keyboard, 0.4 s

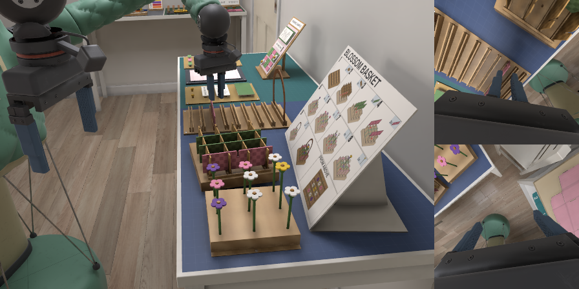R -224 250 469, 0 100 0, -26 0 -97, 110. L -14 396 1014, 0 100 0, -89 0 -46, 19. Camera 516, -1 48 87, 100 3 0

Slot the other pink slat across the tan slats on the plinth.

R> w1 L> a10 f14 w55 e15
